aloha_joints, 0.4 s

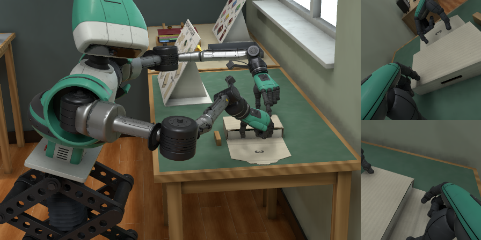R joints 99 23 -85 97 52 -57 87, 593 108 36, -4 47 -88, 100 8 0, 48, tips 15 4 124, 15 90 125, 6 44 74, -10 40 67, -21 39 60. L joints 98 59 -77 66 127 -73 -71, 631 319 42, 6 -16 -98, -33 93 -17, 67, tips 15 12 123, 16 -97 125, 6 -44 74, -10 -40 66, -22 -39 60. Torso joints 115. Base. Camera 500 -1733 760, -8 94 -34, 100 7 -4
[1.707, 1.034, -1.347, 1.146, 2.224, -1.274, -1.238, 0.70, 0.015, 0.012, 0.123, 0.016, -0.097, 0.125, 0.006, -0.044, 0.074, -0.010, -0.040, 0.066, -0.022, -0.039, 0.060, 1.727, 0.408, -1.486, 1.690, 0.909, -0.998, 1.510, 0.50, 0.015, 0.004, 0.124, 0.015, 0.090, 0.125, 0.006, 0.044, 0.074, -0.010, 0.040, 0.067, -0.021, 0.039, 0.060, 0.115, 0.000, 0.000, 0.000]

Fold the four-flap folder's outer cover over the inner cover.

[1.713, 1.032, -1.354, 1.150, 2.211, -1.279, -1.228, 0.67, 0.015, 0.012, 0.123, 0.016, -0.092, 0.127, 0.006, -0.044, 0.074, -0.010, -0.040, 0.066, -0.022, -0.039, 0.059, 1.833, 0.550, -1.519, 1.760, 1.024, -1.163, 1.304, 0.50, 0.015, 0.004, 0.124, 0.015, 0.090, 0.125, 0.007, 0.044, 0.075, -0.010, 0.040, 0.067, -0.021, 0.039, 0.060, 0.114, 0.000, 0.000, 0.000]
